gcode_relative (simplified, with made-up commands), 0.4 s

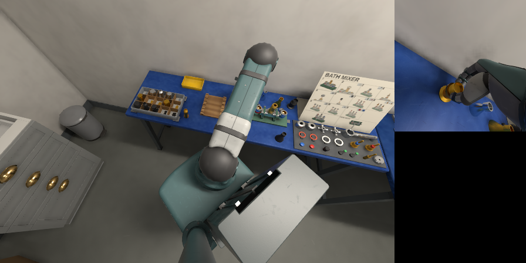R 378 -594 64, 0 0 -100, 45 -89 0, 25, tips 15 25 124, 21 66 125, 4 65 125. Base. Head -38 62. Camera -9 133 856, 37 -29 -88, -62 -79 0

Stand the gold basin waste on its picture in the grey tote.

G91 G1 X12.9 Y22.9 Z55.0 A0.1 B-0.2 C1.9 S10.0
M100 (thumb) 0.3 2.5 -1.1
M100 (index) 0.5 -2.4 -0.7
M100 (middle) -0.1 -0.9 -1.2
